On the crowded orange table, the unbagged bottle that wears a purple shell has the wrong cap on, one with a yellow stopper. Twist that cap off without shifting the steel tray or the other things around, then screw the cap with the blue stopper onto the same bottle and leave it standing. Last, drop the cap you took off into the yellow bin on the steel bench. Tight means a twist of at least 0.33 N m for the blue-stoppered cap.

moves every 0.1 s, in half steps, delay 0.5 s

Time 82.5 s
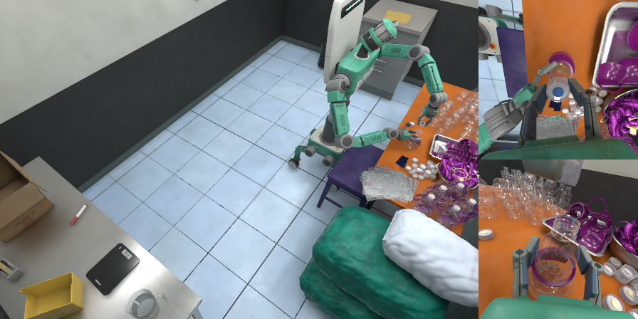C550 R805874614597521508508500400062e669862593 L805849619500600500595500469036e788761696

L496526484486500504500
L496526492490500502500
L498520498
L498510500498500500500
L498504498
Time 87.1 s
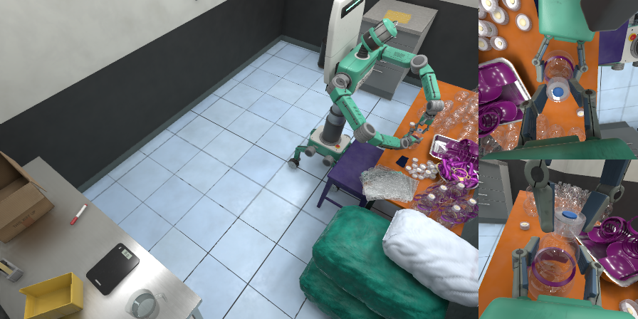C550 R804874614579520557558500419062e687822573 L804860614500600500424500565036e799783696

R500496504500484500500 L500500504500604500500
R500496504500486500500 L500500504500598500500
R498496504500488500500 L500500506500584500500e500522496
R498496506500492500500 L500500506500560500500
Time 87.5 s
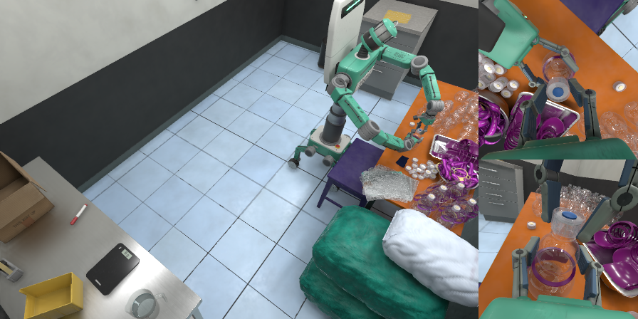C550 R804874614572520566567500426062e693818575 L804860614500600500492500600036e800785697

R500496506500494502500 L500500506500538500500
L500500504500520500500
hold
hold
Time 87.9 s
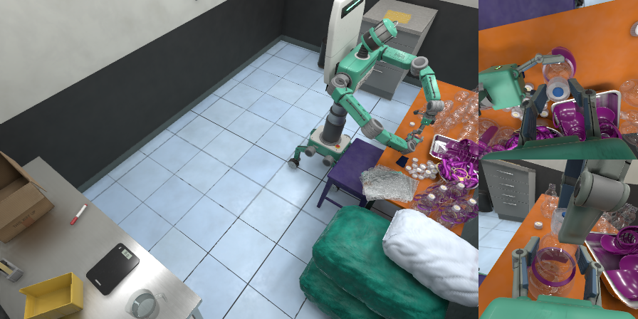C550 R804874614564521574576500435062e698816577 L804860613500600500569500572036e801787697

hold
hold
hold
hold
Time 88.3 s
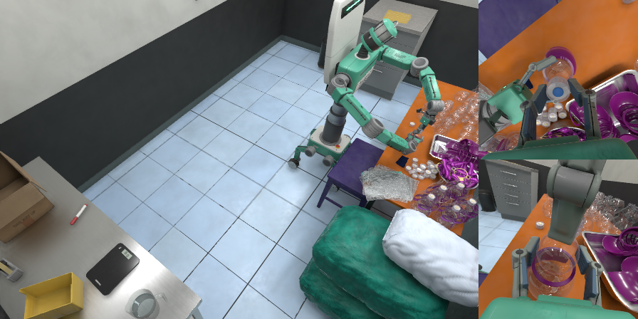C550 R804874614563521574576500435062e698816577 L804860614499600500582501557036e801788697

hold
R498498506500492500537 L500500504500510498522
hold
hold
L500500504
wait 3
L498496504500500500500
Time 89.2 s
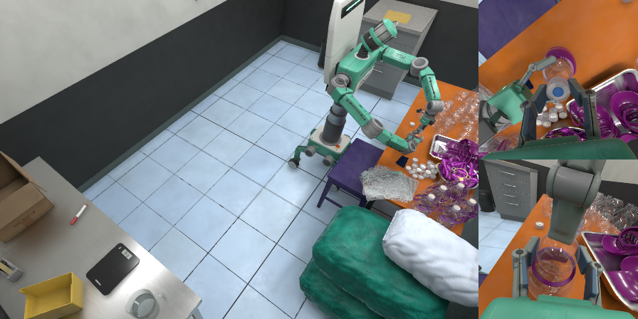C550 R804874614564521574576500435062e698816577 L804860614499600500583500556036e801788697

R494494496 L498486504
R484490484 L500466504
R470486464 L506448520500488500500
R456482448 L516444548500466500500
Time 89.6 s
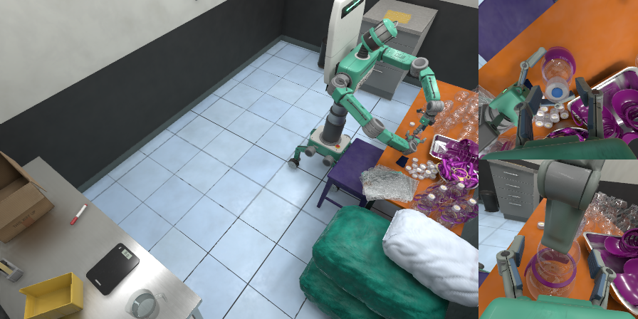C550 R804874615561521576578500437099e699816578 L804861614500600500585500553058e801788697

R442472438 L532456578500442500500e556454566
R434458436500502504500 L540480600500420500500e564462580
R432442446498512516500 L544504608500404500500e560470586
R434424466496526530500 L544524608500400502500
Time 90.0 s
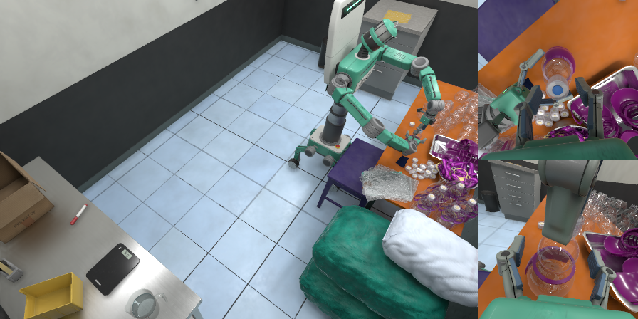C550 R803873613561521577578500438099e698816577 L804858614500600500585500553058e801786698

R442414490494536542500 L540540602500402502500
R452412512494540548500e432370494 L534552590500406500500e530500554
R462410526494540548500e456362514 L532560582502410500500e526510544
R468414530494540546500e486344536 L530564574502414502500
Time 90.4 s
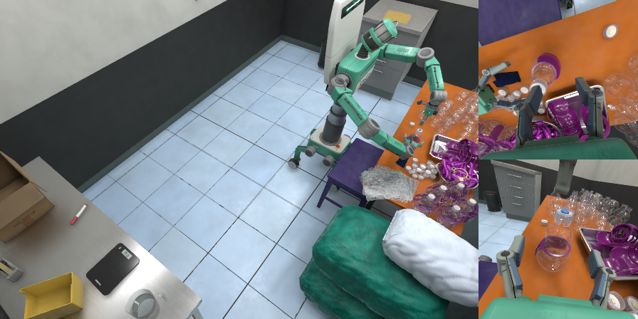C550 R791868600561522576578501437099e687810570 L810850628501600500557500582058e812775711

R470416532494538546500e514326564 L528566568500416500500
R470414534494538548500e530312600 L524570562500416500500
R468410534494542550500e541306640 L520572558500418500500
R466408534492544554500e547316682 L514566542500438500500
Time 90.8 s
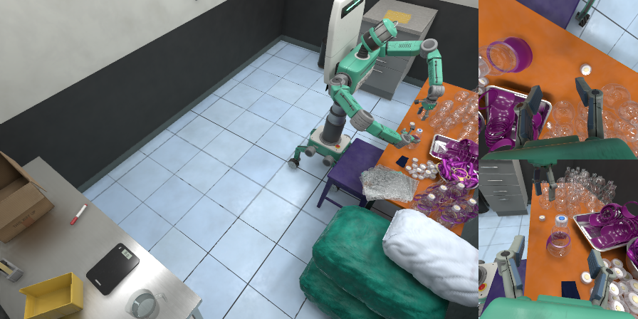C550 R779851596569543559557518420099e668784565 L818858649500600499488501599058e822771728

R462404534492544556500e549344710 L508554522500462500500
R472430524494534540500e537406662 L502532508500484500500
R490466510 L500510502
R498494500500502506500 L498500498500500498500
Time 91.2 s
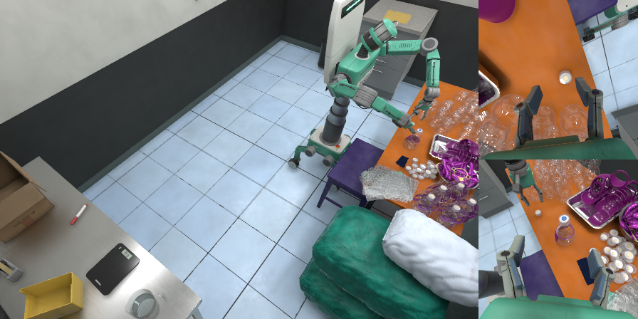C550 R771831603563570534518529406099e668738586 L825875665500600500426500567058e826775737

hold
hold
L498494502
hold
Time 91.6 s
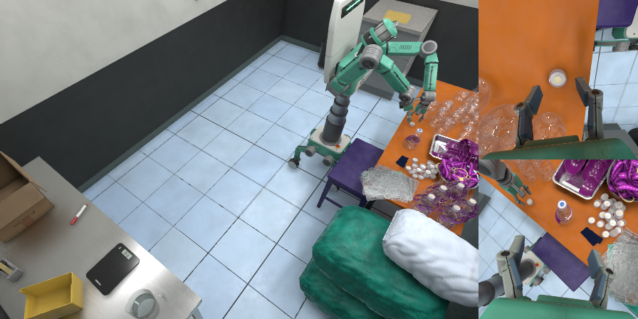C550 R764815609545588515483525405099e673716615 L826885669499600500411499547058e827778736

hold
R500498500
hold
hold
